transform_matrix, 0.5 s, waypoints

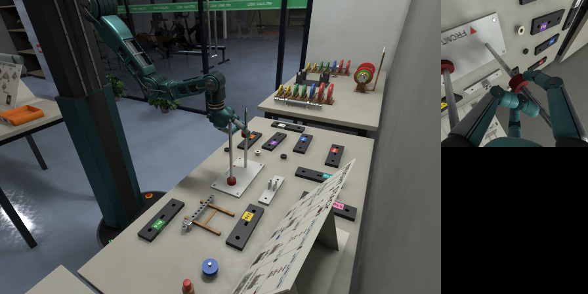R 624 4 175, 58 34 -74, 63 40 67, 38, tips 0 30 106, 23 13 154, -23 13 155. Base. Camera 836 -841 636, -29 81 -51, 95 32 -4
matrix: -0.519 0.629 0.579 0.624 0.855 0.396 0.335 0.004 -0.018 0.669 -0.743 0.175; gripper: 0.038; thumb: 0.000 0.030 0.106; index: 0.023 0.013 0.154; middle: -0.023 0.013 0.155
base: 0.000 0.000 0.000

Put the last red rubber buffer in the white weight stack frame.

matrix: -0.518 0.629 0.579 0.624 0.855 0.396 0.335 0.003 -0.018 0.669 -0.743 0.087; gripper: 0.024; index: 0.011 0.006 0.150; middle: -0.011 0.006 0.150
